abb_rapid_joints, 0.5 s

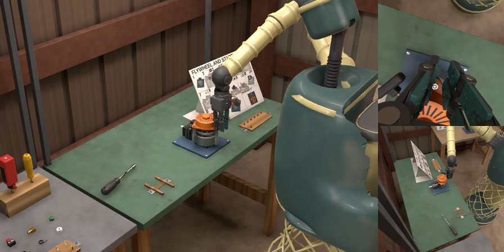R joints 125 42 42 126 -80 -57 -108, 581 -179 136, -2 0 -100, 2 100 0, 16. Torso joints 708. Base. Camera -509 1472 1279, 53 -69 -50, -79 -61 0
MoveAbsJ [124.8,41.7,41.6,126.3,-80.1,-57.5,-108.3], vmax, fine, tool0;
g_MoveTo 16.3;
Set_torso [708.2];
Set_base [0.0,0.0,0.0];

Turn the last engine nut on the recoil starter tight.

MoveAbsJ [124.7,42.1,41.5,125.8,-80.2,-57.6,-109.1], vmax, fine, tool0;
g_MoveTo 14.5;
Set_base [0.1,0.0,0.0];
